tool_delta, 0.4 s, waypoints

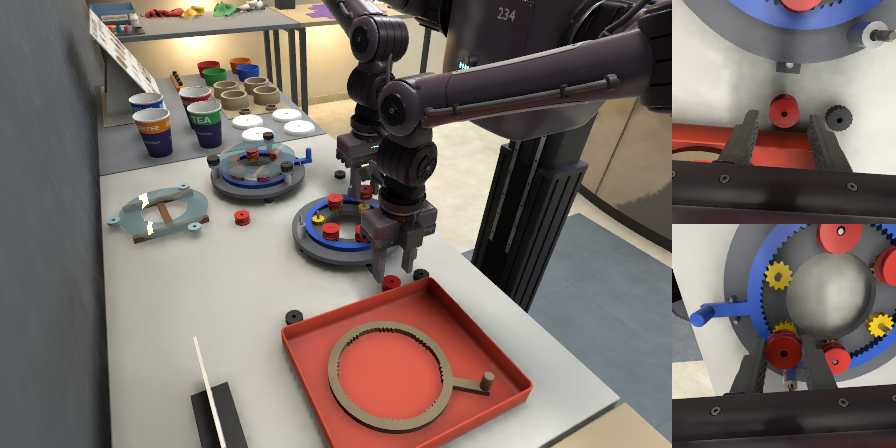R 64 439 719, 0 100 1, -90 0 -43, 31. L 101 472 520, 0 100 0, 90 0 43, 46. Base. Camera 519, 1 59 81, 100 -1 0

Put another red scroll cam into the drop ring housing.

R500501510500500500485 L500500527500500500500 B500500500
